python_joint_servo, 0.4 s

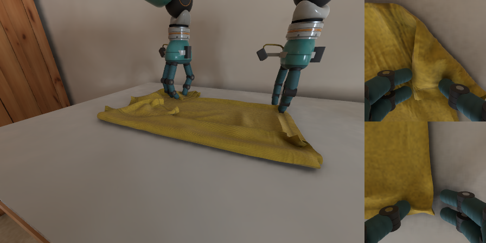R joints 120 33 -98 59 108 -75 48, 622 -51 822, 0 0 -100, 100 -1 0, 34, tips 0 -26 146, 12 25 147, -12 25 147. L joints 119 60 -103 77 -72 71 16, 605 236 825, 0 0 -100, 93 -37 0, 30, tips 0 24 146, 12 -23 146, -12 -23 147. Torso joints 391. Base. Head 24 26. Camera 180 37 947, 82 37 -44, 41 -91 0
right.servo_j([2.088, 0.580, -1.711, 1.025, 1.886, -1.313, 0.846])
right.gripper.move(0.034)
right.move_thumb(0.000, -0.026, 0.146)
right.move_index(0.012, 0.025, 0.147)
right.move_middle(-0.012, 0.025, 0.147)
left.servo_j([2.073, 1.047, -1.803, 1.349, -1.259, 1.231, 0.281])
left.gripper.move(0.030)
left.move_thumb(0.000, 0.024, 0.146)
left.move_index(0.012, -0.023, 0.146)
left.move_middle(-0.012, -0.023, 0.147)
torso.move(0.391)
base.move(0.000, 0.000, 0.000)
head.move(0.419, 0.451)

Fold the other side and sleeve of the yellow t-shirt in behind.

right.servo_j([2.087, 0.581, -1.711, 1.025, 1.886, -1.312, 0.845])
right.gripper.move(0.033)
left.servo_j([2.069, 1.043, -1.802, 1.342, -1.259, 1.230, 0.278])
left.gripper.move(0.013)
left.move_thumb(0.000, 0.011, 0.141)
left.move_index(0.012, -0.014, 0.143)
left.move_middle(-0.012, -0.014, 0.144)
